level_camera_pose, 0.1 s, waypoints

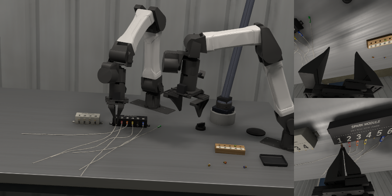R -75 667 1684, 1 97 -26, 100 -1 1, 4. L 184 583 1607, -5 100 0, 83 4 -56, 75. Camera 699, 2 32 95, 100 -6 0
R481667671501597474600499501004 L546646652495600500583504444075

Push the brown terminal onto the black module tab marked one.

R481667671501597474600499501000 L546646652495600500582504444075
